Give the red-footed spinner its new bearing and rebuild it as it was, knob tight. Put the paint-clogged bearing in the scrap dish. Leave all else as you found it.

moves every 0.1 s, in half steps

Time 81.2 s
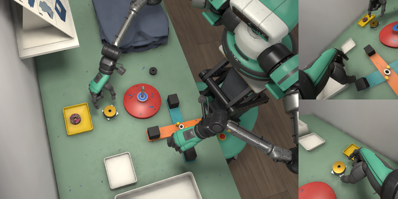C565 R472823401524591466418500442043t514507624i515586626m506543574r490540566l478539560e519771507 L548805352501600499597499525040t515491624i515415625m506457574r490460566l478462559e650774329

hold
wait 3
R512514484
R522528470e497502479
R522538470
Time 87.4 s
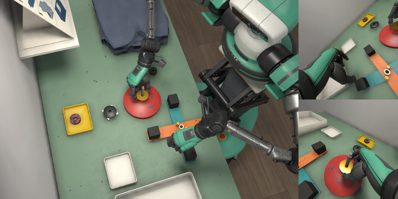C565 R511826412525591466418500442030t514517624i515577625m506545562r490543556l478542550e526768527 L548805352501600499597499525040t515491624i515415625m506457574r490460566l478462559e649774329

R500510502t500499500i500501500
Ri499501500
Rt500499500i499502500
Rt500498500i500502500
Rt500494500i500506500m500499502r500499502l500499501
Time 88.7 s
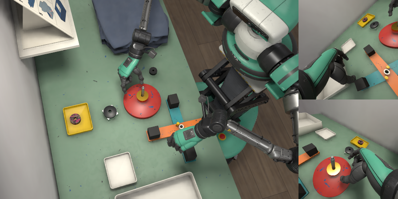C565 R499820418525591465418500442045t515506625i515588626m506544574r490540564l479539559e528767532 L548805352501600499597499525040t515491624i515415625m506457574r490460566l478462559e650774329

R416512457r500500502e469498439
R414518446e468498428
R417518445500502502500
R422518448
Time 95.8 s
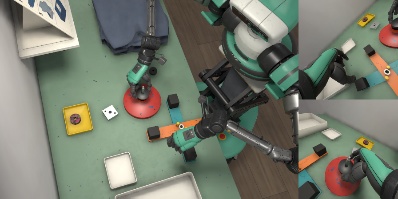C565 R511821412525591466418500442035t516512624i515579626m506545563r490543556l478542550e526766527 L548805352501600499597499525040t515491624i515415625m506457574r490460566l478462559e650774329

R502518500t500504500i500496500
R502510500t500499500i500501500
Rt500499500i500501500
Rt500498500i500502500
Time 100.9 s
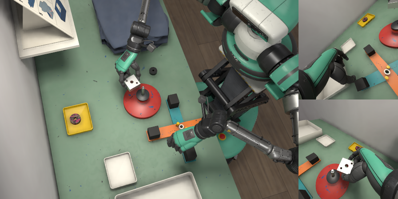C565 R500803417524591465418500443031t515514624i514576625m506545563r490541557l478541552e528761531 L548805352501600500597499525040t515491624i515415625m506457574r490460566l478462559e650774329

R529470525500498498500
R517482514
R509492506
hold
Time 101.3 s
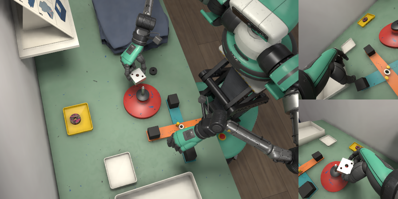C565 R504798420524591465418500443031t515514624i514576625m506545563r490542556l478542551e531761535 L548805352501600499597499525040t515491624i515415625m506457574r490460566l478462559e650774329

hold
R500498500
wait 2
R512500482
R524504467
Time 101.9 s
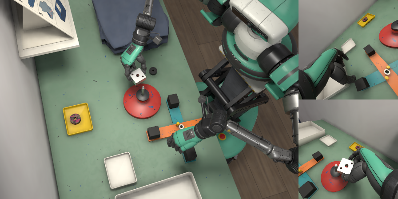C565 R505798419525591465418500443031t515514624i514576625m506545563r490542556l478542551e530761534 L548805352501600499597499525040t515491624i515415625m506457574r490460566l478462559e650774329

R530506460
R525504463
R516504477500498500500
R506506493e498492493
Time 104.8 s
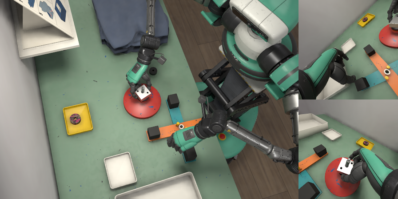C565 R510819411525591466419501442037t515510624i514580626m506545563r490542556l478542551e526765527 L548805352501600499597499525040t515491624i515415625m506457574r490460566l478462559e650774329

Rt500495500i500508500m500498507r500499506l501498505
Ri501504500m500499507r500499504l500499504
R497494503t501501500m500500505r500500503l501499506 L502500500t500498500i500502500
R491486512r500500502 L506504499t501490500i501510500m500500499r500500499l501499499
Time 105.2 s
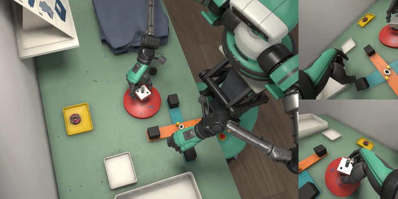C565 R510819412525591466419501442045t515505624i515588626m506543572r490540562l478540556e526765527 L548805352501600499597499525040t515491624i515416625m506457574r490460566l478462559e650774329

R484474525t500501500m500501502l501499503 L511510498t500498500i500502500m500500501r500500501l501499500
R476462541r500500502 L513512497
R481448543503504503500t500505500i500497500m500500501r500500503l500500501 L517514498m500500501r500500501l500500501
R515430522509510506500t500505500i500496500e508472508 L519518496
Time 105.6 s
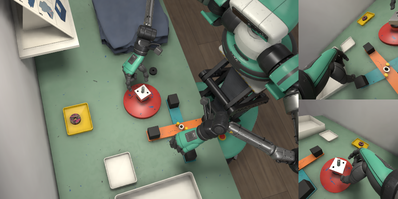C565 R506811419524591466418500443044t515507624i515587626m506544574r491540564l479539559e530764534 L551808352501600499597499525036t515488624i515418625m506457575r490460566l479461559e653775329

R550420498517514508500 L521520497
R570422482520518509500i500499500 L522522493
R580440474520518509500t500507500i500494500m500500498r500500499l500500499 L524522494502500500500
R590470470520516509500t500499500i500501500m499500500r499500500l500499500 L524522495
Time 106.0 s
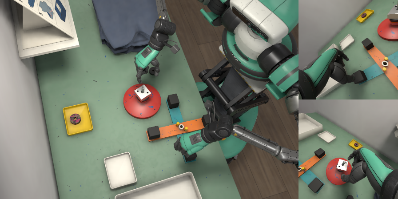C565 R519796417515596476412502453036t515512624i515583626m506543574r491540566l479539559e527755526 L555812351501600500597499525036t515488624i515418625m506457575r490460566l479461559e659775329

R593506471520516509500t500506500i500493500m500500499r500500499l500500499e476448402 L521522497
R585542473520518509500t500497500i500501500m500500501r500500501l500500501 L519520496
R570570476520518509500 L517516496
R560586480518518509500 L515514497500500502500
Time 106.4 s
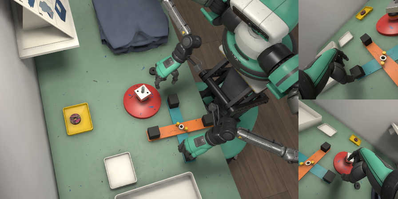C565 R536803412506599489406502465035t515513624i515581626m506543574r490540566l479539560e522747504 L560817350501600500597499525036t515488624i515418625m506457575r490460566l479461559e664775330

R551582484517516508500e496506388 L513512497
R538564489513512507500e503504412 L511510498
R525544492509508504500 L506506499
R515526496506504501500 L504502501
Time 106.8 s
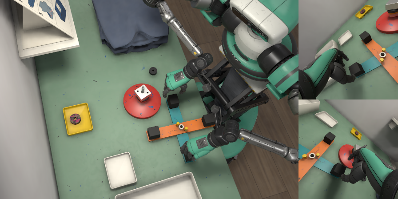C565 R544818409500600499403500475037t515511624i515582626m506543574r490540566l478539560e522748484 L562819349500600500597500525036t515488624i515418625m506457575r490460566l479461559e667775331

R509512498502502500500 L502500500
R502504500
hold
hold
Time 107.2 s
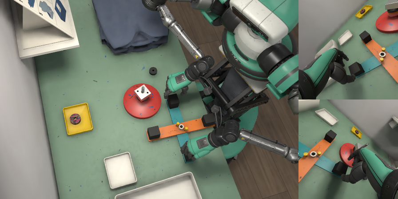C565 R545819409500600500403500475037t515511624i515582626m506544574r490540566l478539560e522749482 L562819349500600500597500525036t515488624i515418625m506457575r490460566l479461559e668775331

hold
hold
R500514498 L500514500
R500528498 L500530500
R502536499 L500538500
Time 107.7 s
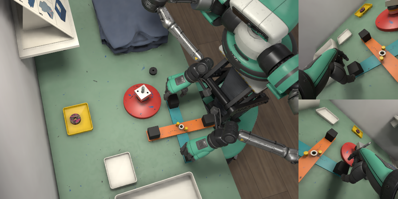C565 R545823409500600500403500475037t515511624i515582626m506544574r490540566l478539560e522751481 L562823349500600500597500525036t515488624i515418625m506457575r490460566l479461559e668775331

R502536500t500503500i500498500 L500536502t500496500i500503500
R500532500500498500500t500509500i500492500 L500532502t500491500i500508500
R500528500t500512500i500489500 L502528500t500487500i500512500
R500518500t500511500i500488500 L502518500t500489500i500512500
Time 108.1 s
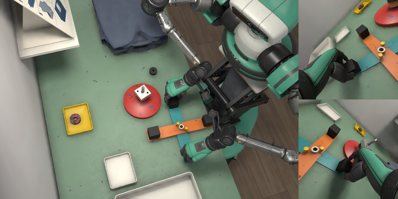C565 R546830408500600500403500474024t515520624i515574626m506543574r490540566l478539560e521755479 L562830350500600500597500525023t515479624i515427625m506457575r490460566l479461559e668777331

R500508500t500510500i500487500 L500510500t500494500i500512500
Rt501504499i501493498r500500499l500500499 L500504500i501506499m500500499r500500499
R500504502t502518495i503481494m500500497r500500497l501500498 Lt502482496i503518495m500500497r500500497l500500498
Rt503531490i505469488l501500497 Lt503469490i505530489l501500497
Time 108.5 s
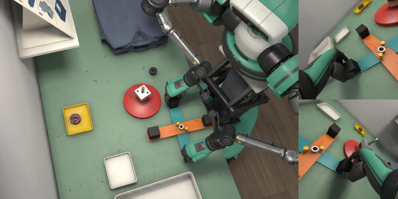C565 R545831409500600500403500474021t515521624i516570625m506544573r490540564l479539558e521755479 L562830349500600500597500525021t515479625i515429625m506457573r490460565l478461558e668778331

Rt503534488i505467487m500500497r500500497 Lt503466488i505533487m500500497r500500497
R500498500t503535487i504466486m500500497r500500497l501500497 L500498500t503464487i505535486m500500497r500500497l501499497
R500480500t503535488m500500497r500500497 L500480500m500500497r500500497
R498456501m500500497r500500497l500500498e504474509 L500458500m500500497r500500497l500500498
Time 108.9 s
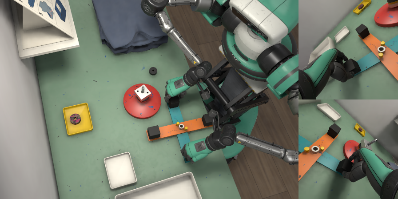C565 R545828408500600500403500474020t515522624i514570625m506544569r491540561l479539555e521755480 L562828349500600500597500525020t515478624i515430625m507457569r490460561l479460555e668777331

R495442503m500500497r500500497l500500498e504464517 L498440501500498500500m500500497r500500497l500500498
R489438503500498500500 L495436505500496500500
R476434506502494500500m500500497r500501498l500501498 L489432510500492500500m500500497r500499497l500499498
R463430508500490500500 L485430513500490500500
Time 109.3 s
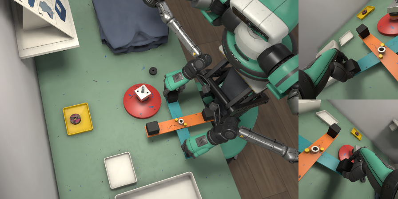C565 R542815409500600501404500471020t515522624i514570625m506544565r491540558l479540553e521748485 L560815351500600500596500529020t515478624i515430625m507457566r490460558l478459553e665775330

R457428508500488500500 L480424516500488500500e459486492
R455426508500488500500m500501498r499501499l500501499 L479424518500488498500m500499498r500499499l500499499e450484492
R455424508500488500500 L479426518500488498500e448484494
R453426507500488500500 L479430518500488500500
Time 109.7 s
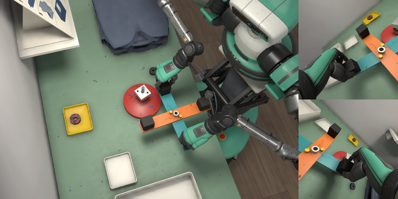C565 R532799411501600501407501462021t515522624i514570625m506545563r490541557l478541552e522744498 L556799354500600501593499537020t515478624i515430625m507456563r490459557l478458551e656772329

R447432508500488502500r500501499l500501499 L474432521500486500500t504465487m500499499r500498499
R442440511500486502500 L470438524500486500500
R433452515500488500500e507500549 L457450527500486500500
R426466517500490500500e506506545 L447466530500488500500
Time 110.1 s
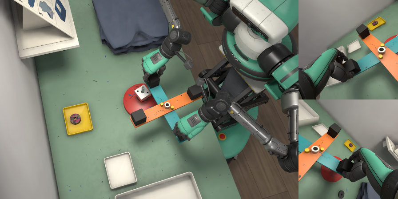C565 R518788413500600501411501454021t514522624i514570625m506545563r490542556l478542551e524743508 L548788359500600501589500546021t515478624i515430625m507455563r490457556l478458551e641769329

R419482520500490500500e505512540 L441484533500490500500
R417496519500488500500 L439496532500488500500
R417502521500488502500 L438502534500488500500
R421504520500488502500 L443504533500488500500
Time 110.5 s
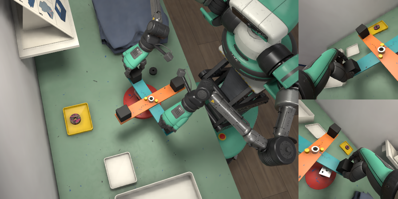C565 R500788417500600501416501446021t514522624i514570625m506545563r490542556l478542551e524747515 L534788366501600501584499554021t515478624i515430625m507455563r490457556l478458551e625768334

R437502516498490501500 L452504528500490502500
R454500511498494501500 L464502520498494501500e465492518
R472498506 L481500512500496502500e479490511
R487498503500498502500 L492498506
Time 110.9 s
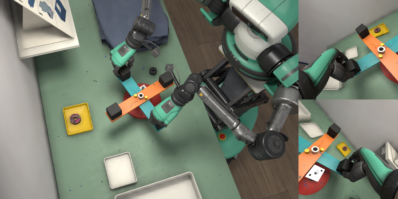C565 R491789420500600500418500443021t514522624i514570625m506545563r490542556l478542551e524750518 L527789370500600500582500558021t515478624i515430625m507455563r490457556l478458551e616766338

L498498501
L500496502500500500500
R502496500
hold
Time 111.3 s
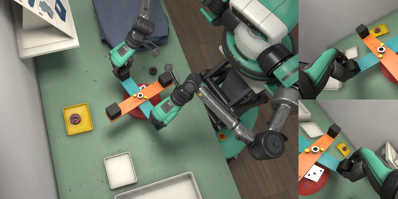C565 R490789420500600500418500442021t514522624i514570625m506545563r490542556l478542551e524750518 L527789370500600500582500558021t515478624i515430625m507455563r490457556l478458551e615767338

L502496500
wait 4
L503496503
R504496501
hold
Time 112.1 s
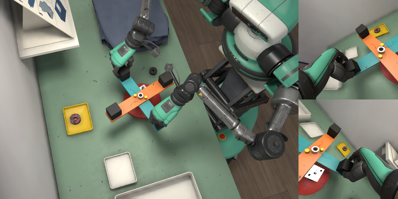C565 R491789420500600500418500442021t514522624i514570625m506545563r490542556l478542551e524750518 L527789370500600500582500558021t515478624i515430625m507455563r490457556l478458551e615766338

L502496500
hold
R501496502 L501496504
R504498517 L505496520
R508496535 L508496537
R510496546500500500500 L509496547500498500500
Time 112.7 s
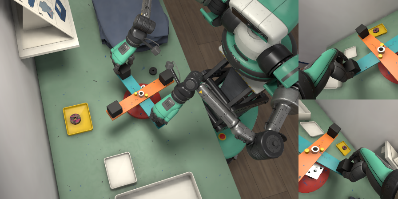C565 R491789423500600500418500442021t514522624i514570625m506545563r490542556l478542551e525751522 L528789374500600500582500558021t515478624i515430625m507455563r490457556l478458551e614766339

R509496549 L510496552
R509498547 L511496550
R508498543500498500500 L510498546
R505504530 L507504532
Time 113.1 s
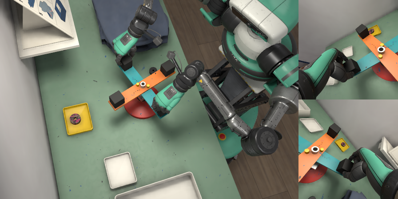C565 R493789433500600500419500441021t514522624i514570625m506545563r490542556l478542551e529754531 L530789384500600500581500558021t515478624i515430625m507455563r490457556l478458551e610766342

R504508517 L504508517
R504508507 L502506507
L501502502
L501498502
